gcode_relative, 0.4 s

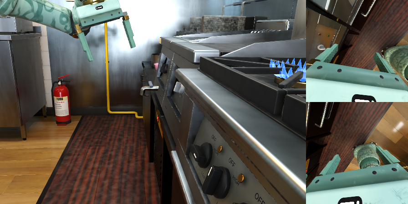R 469 75 975, 0 0 -100, 0 -100 0, 110. L 386 452 925, 27 16 -95, -43 -86 -27, 110. Camera 915 -8 990, -61 74 -29, 77 64 2

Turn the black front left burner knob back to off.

T1 G91 G1 X0.3 Y-0.2 Z0.0
T2 G91 G1 X24.3 Y-10.4 Z-3.9 A3.6 B-2.4 C-8.6 S110.0
